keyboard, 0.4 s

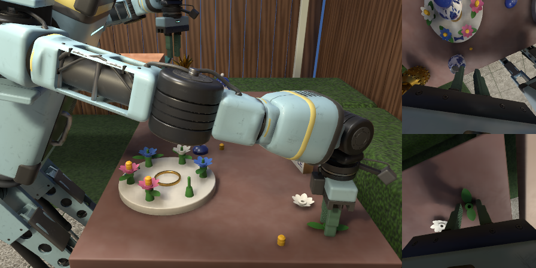R 260 447 552, 0 100 0, -14 0 -99, 32. L -96 206 1164, -1 100 0, -67 -1 -74, 22. Base. Camera 461, 0 40 92, 100 1 0

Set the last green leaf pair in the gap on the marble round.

R> f1 x18
